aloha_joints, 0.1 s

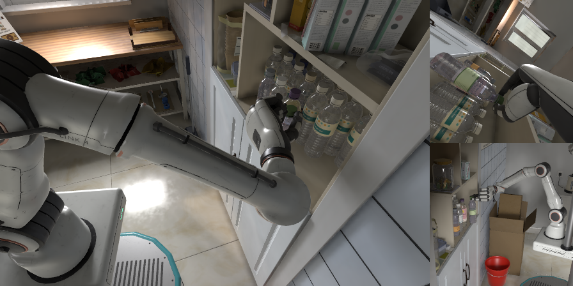R joints 7 21 105 -56 -102 -2, 685 200 215, 76 64 -4, -64 77 1, 11, tips 23 44 176, 22 89 178, 9 64 89, -14 61 79, -31 59 73. Torso joints 479. Base. Camera 440 -268 613, 7 68 -73, 100 -10 1
[0.130, 0.359, 1.826, -0.982, -1.783, -0.028, 0.08, 0.023, 0.044, 0.176, 0.022, 0.089, 0.178, 0.009, 0.064, 0.089, -0.014, 0.061, 0.079, -0.031, 0.059, 0.073, 0.479, 0.000, 0.000, 0.000]

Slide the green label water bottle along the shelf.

[0.182, 0.438, 1.706, -0.988, -1.820, 0.029, 0.00, 0.022, 0.067, 0.169, 0.025, 0.064, 0.169, 0.009, 0.064, 0.089, -0.014, 0.061, 0.079, -0.030, 0.059, 0.073, 0.479, 0.000, 0.000, 0.000]
